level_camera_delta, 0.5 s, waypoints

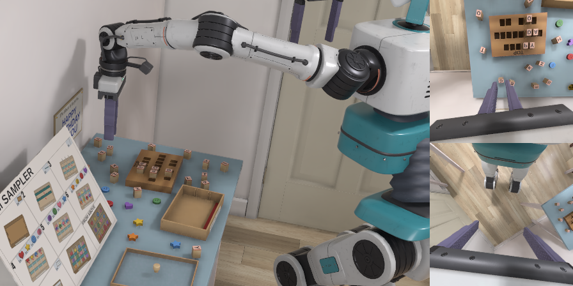R 340 522 1740, 0 100 0, -81 0 -59, 128. L -183 752 1476, 0 100 0, -4 0 -100, 23. Base. Camera 817, 5 45 89, 99 -12 0

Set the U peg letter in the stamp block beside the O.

R500500500500500500500 L499535501500504500500 B500500500
